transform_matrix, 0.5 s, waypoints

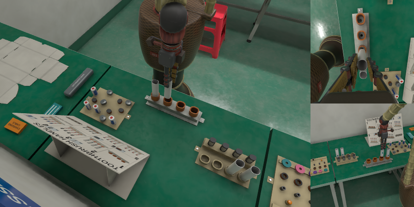R 442 213 197, -1 0 -100, 100 4 -1, 24. Base. Camera 895 423 787, -47 -29 -84, -50 86 -2
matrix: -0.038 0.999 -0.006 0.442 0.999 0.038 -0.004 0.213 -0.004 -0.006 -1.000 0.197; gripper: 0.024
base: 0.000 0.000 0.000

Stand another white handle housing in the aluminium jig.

matrix: -0.039 0.999 -0.005 0.442 0.999 0.039 -0.009 0.213 -0.009 -0.005 -1.000 0.191; gripper: 0.013
